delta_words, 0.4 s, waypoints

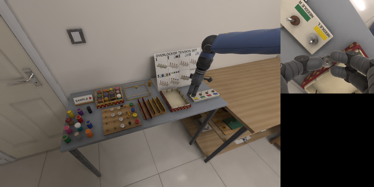R 372 585 620, -1 100 0, -46 -1 -89, 13, tips 0 -19 159, 15 14 160, -15 17 161. Base. Head 4 43. Camera 659, 0 69 73, 100 0 0

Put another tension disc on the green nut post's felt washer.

R right 86 down 3 away 32 tipaway 0 close 13t500503499i500498499m500497498 B500500500 E500500
